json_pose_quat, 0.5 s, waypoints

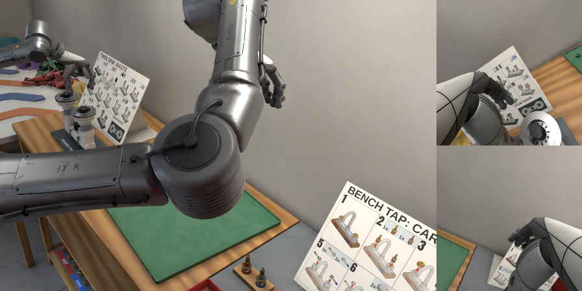R 667 -140 489, 0 0 -100, 100 0 0, 104, tips 9 -10 133, 25 112 135, 7 113 135, -11 113 131. L 442 608 266, 0 0 -100, -94 -35 0, 58, tips 13 -14 134, 26 -88 136, 7 -88 135, -11 -44 71. Base. Camera 239 -785 843, 42 75 -51, 88 -46 5
{"right": {"position": [0.667, -0.140, 0.489], "rotation": [0.000, -0.707, -0.707, 0.001], "gripper": 0.104, "thumb": [0.009, -0.010, 0.133], "index": [0.025, 0.112, 0.135], "middle": [0.007, 0.113, 0.135], "ring": [-0.011, 0.113, 0.131]}, "left": {"position": [0.442, 0.608, 0.266], "rotation": [0.000, -0.820, 0.572, 0.001], "gripper": 0.058, "thumb": [0.013, -0.014, 0.134], "index": [0.026, -0.088, 0.136], "middle": [0.007, -0.088, 0.135], "ring": [-0.011, -0.044, 0.071]}, "base": [0.000, 0.000, 0.000]}

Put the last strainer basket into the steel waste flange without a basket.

{"right": {"rotation": [0.000, -0.707, -0.707, 0.002]}, "left": {"position": [0.448, 0.636, 0.307], "rotation": [0.000, -0.821, 0.571, 0.001], "gripper": 0.074, "thumb": [0.011, -0.006, 0.133], "index": [0.026, -0.095, 0.135], "middle": [0.007, -0.096, 0.135]}}
